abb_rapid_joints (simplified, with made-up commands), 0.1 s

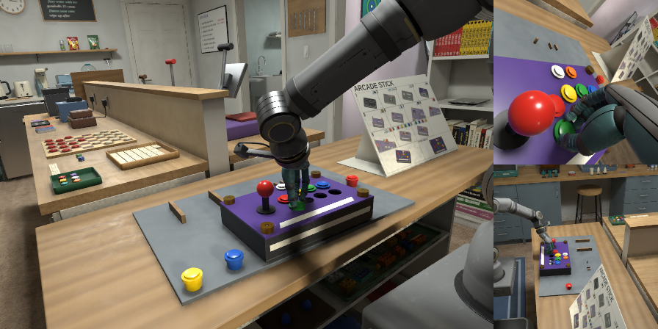R joints -42 8 -5 118 -41 65 119, 400 123 83, 1 0 -100, 49 -87 1, 16, tips 13 24 105, 20 54 105, 5 51 102. Torso joints 447. Base. Camera -61 498 358, 82 -47 -31, -51 -86 -6
MoveAbsJ [-41.7,7.7,-4.9,118.4,-40.6,65.4,118.8], v10, fine, tool0;
g_MoveTo 16.0;
Set_thumb [12.7,24.0,104.7];
Set_index [20.2,53.7,105.3];
Set_middle [5.1,51.4,102.3];
Set_torso [447.4];
Set_base [0.0,0.0,0.0];

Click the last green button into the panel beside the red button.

MoveAbsJ [-41.7,8.6,-4.9,118.8,-40.5,64.4,119.3], v40, fine, tool0;
g_MoveTo 16.3;
Set_thumb [12.6,25.7,104.7];
Set_index [20.3,53.1,105.4];
Set_middle [6.2,56.2,107.1];
Set_torso [446.4];
